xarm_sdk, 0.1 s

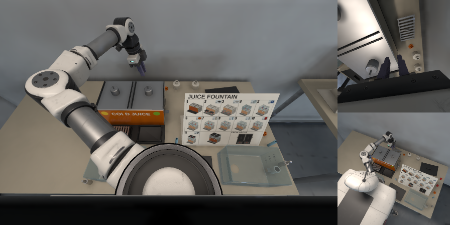R 803 136 232, -2 -18 -98, 99 -14 0, 21. Base. Head 0 58. Camera 239 0 724, 53 0 -85, 0 -100 0
arm.set_servo_cartesian([803.5, 135.8, 232.0, 179.9, 10.5, 81.7])
arm.set_gripper_position(163)
base.move(0.0, 0.0, 0.0)
head.move(0.0, 58.0)

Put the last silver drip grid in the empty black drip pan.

arm.set_servo_cartesian([806.4, 135.9, 237.0, 179.9, 10.5, 84.2])
base.move(0.1, 0.0, 0.0)
head.move(0.0, 57.9)
